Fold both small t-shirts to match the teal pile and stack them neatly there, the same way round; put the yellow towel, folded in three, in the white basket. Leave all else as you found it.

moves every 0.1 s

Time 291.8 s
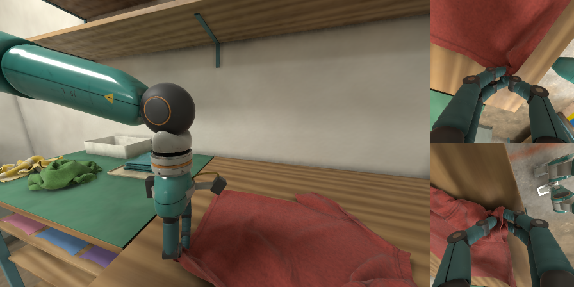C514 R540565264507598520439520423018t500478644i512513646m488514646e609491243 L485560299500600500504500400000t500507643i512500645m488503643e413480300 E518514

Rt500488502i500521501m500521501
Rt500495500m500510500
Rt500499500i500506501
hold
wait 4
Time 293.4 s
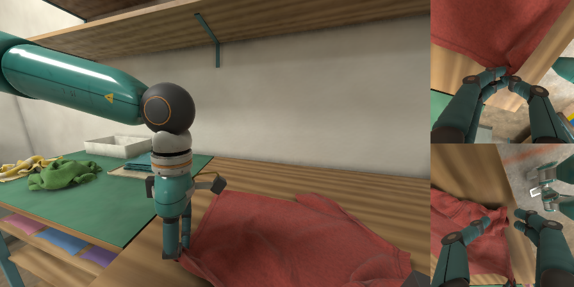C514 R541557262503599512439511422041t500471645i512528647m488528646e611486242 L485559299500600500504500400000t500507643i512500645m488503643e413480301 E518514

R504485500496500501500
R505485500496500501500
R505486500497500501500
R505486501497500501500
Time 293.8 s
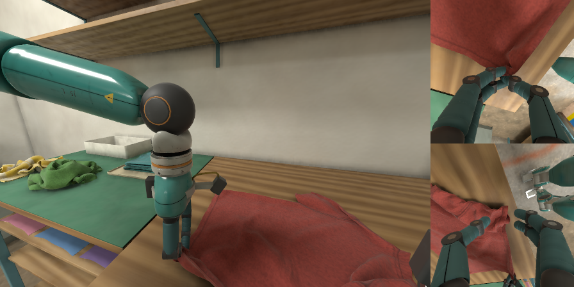C514 R543551262502600507439507421041t500471645i512528647m488528646e613481240 L485560299500600500504500400000t500507643i512500645m488503643e413480300 E518514

R505486501496500501500
R506486501496500501500
R506487502497500501500
R505489502498500501500
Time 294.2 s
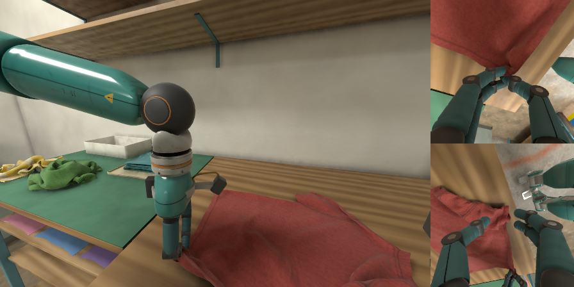C514 R545545262500600502439502421041t500471645i512528647m488528646e615476238 L485560299500600500504500400000t500507643i512500645m488503643e413480300 E518514

R504492502498500500500
R503494502
R502497501499500500500
hold
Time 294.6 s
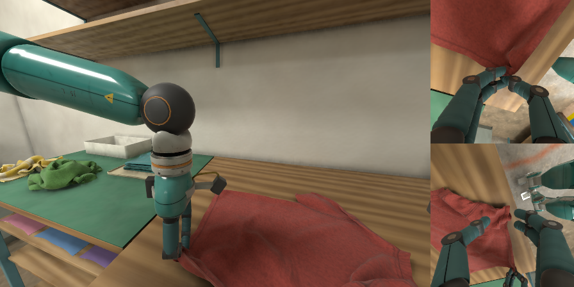C514 R546543263500600500439500421041t500471645i512528647m488528646e616474237 L485560299500600500504500400000t500507643i512500645m488503643e413480300 E518514

hold
hold
R499502500500498500500t500505500i500495500m500496500
R498504500500496500500
R498506500500493500500i500495500m500496500
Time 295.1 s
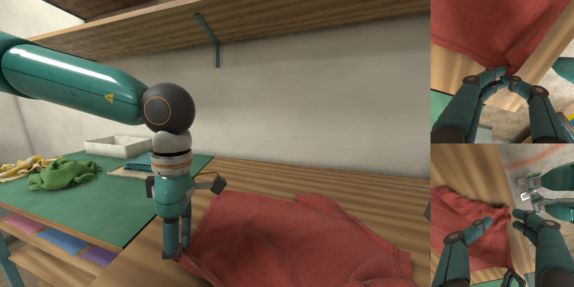C514 R546544263500600500442500419033t500475645i512524647m488525646e616475237 L485560299500600500504500400000t500507643i512500645m488503643e413480300 E518514

R497508500500491500500t500504500i500496500m500496500
R496510500500489500500m500498500
R495511500500487500500t500510497i500492497m500493498
R495512501500486500500t500502500i500498500m500499500
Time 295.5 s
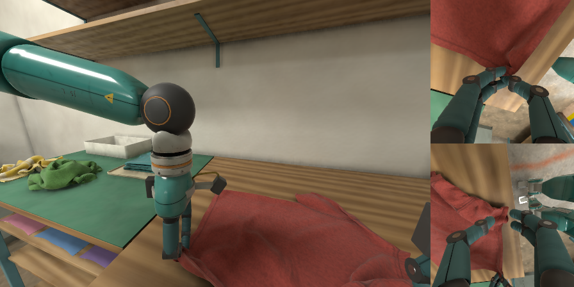C514 R544548263500600500457500410022t500481644i512519646m488521646e614477239 L485559299500600500504500400000t500507643i512500645m488503643e413480301 E518514

R495512500500486500500t500507498i500494498m500494499
R496512500500486500500t500496501i500503501m500501501
R496512500500487500500t500496501
R496511500500488500500
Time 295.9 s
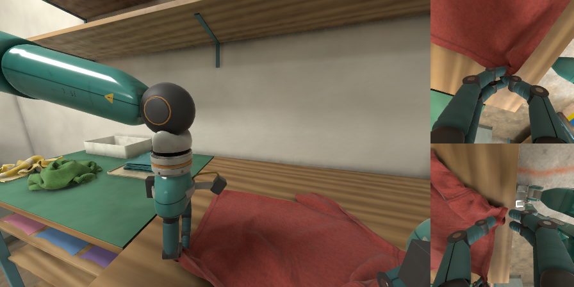C514 R542553263500600500476500403024t500479645i512520646m488520646e612480241 L485559299500600500504500400000t500507643i512500645m488503643e413480301 E518514

R496508500500490500500t500498501
R497506500500492500500
R498505500500495500500
hold
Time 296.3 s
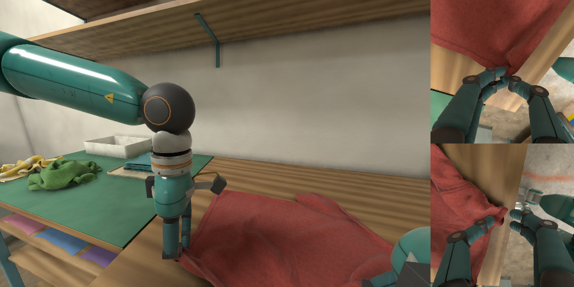C514 R541556263501600500486500401026t500478645i512521646m488521646e611482242 L485559299500600500504500400000t500507643i512500645m488503643e413480301 E518514

R500501500500499501500
hold
hold
R500500500501498500500
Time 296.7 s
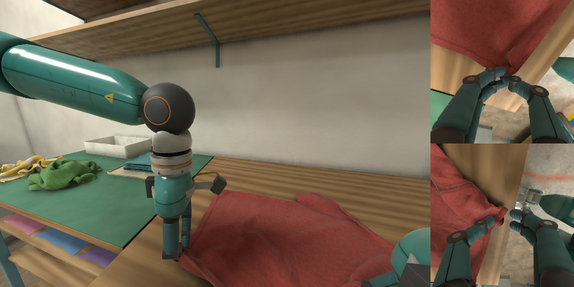C514 R541556263500600500487500401026t500478645i512521646m488521646e611482242 L485559299500600500504500400000t500507643i512500645m488503643e413480300 E518514

R500500500501495500500
R501500500501492500500
R501500500501490500500e501495501
R501501500501487500500
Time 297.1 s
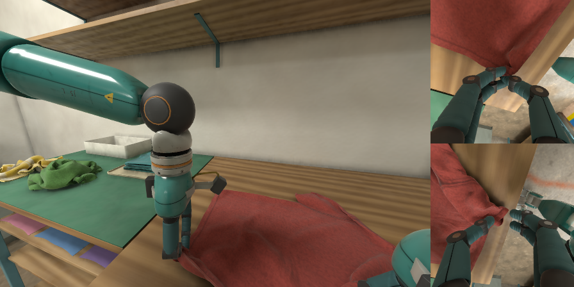C514 R542556263500600501500501400026t500478645i512521646m488521646e612481242 L485559299500600500504500400000t500507643i512500645m488503643e413480301 E518514

R502502500501485500500
R502502500502484501500
R501503500502484501500
R501504500502484501500
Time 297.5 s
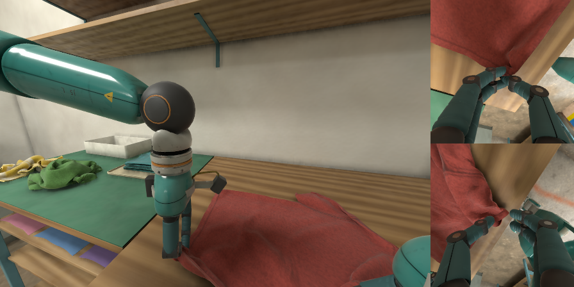C514 R542557263498600504523504403026t500478645i512521646m488521646e613480241 L485559299500600500504500400000t500507643i512500645m488503643e413480301 E518514

R501504500502485500500
R501505499501485500500
R501505500501484501500
R501505500502484501500
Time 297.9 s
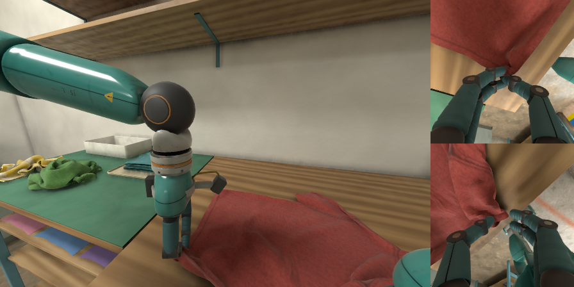C514 R543559263496600505545506411026t500478645i512521646m488521646e613480240 L485559299500600500504500400000t500507643i512500645m488503643e413480301 E518514

R501505500502484500500
R500506500501484500500
R500506500501485501500
R500509500501491501500
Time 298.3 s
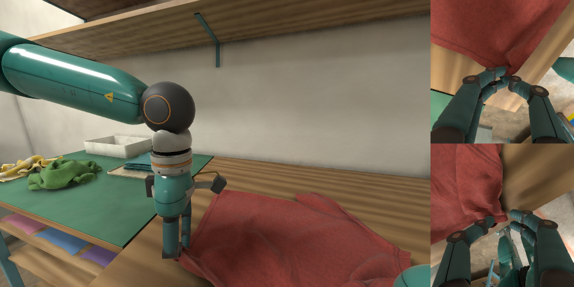C514 R543562263495600506564508423026t500478645i512521646m488521646e614481239 L485559299500600500504500400000t500507643i512500645m488503643e413480301 E518514

R500511500501497500500
R500513500
R501512499
R503507498
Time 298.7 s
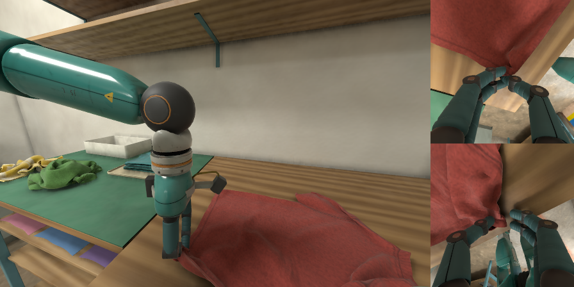C514 R543567263495600507564508424026t500478645i512521646m488521646e614484239 L485559299500600500504500400000t500507643i512500645m488503643e413480301 E518514

R506503496
R509501495499500500500
R510501494
R510500494499500499500
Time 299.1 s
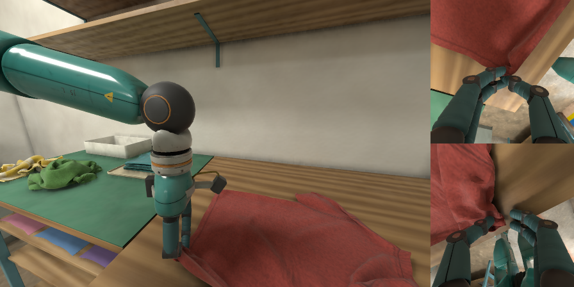C514 R547567261495600506564508424026t500477646i512521646m488521646e616483236 L485559299500600500504500400000t500507643i512500645m488503643e413480301 E518514

R510500494498500498500
R509500495498500498500
R508500496
R506500497499500499500
